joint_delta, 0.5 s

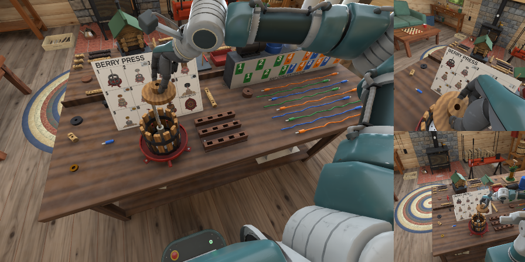R joints 111 51 -101 116 83 -51 67, 520 -29 325, -9 39 -92, 98 21 0, 19, tips 15 23 124, 15 70 126, 7 45 63, -10 43 56, -22 42 51. Torso joints 719. Base. Camera 123 -25 630, 55 -17 -82, -29 -96 0

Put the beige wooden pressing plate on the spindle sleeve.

R463464501493477528495485t501517496i502483496m500499500r500500500l500500500 B500500500
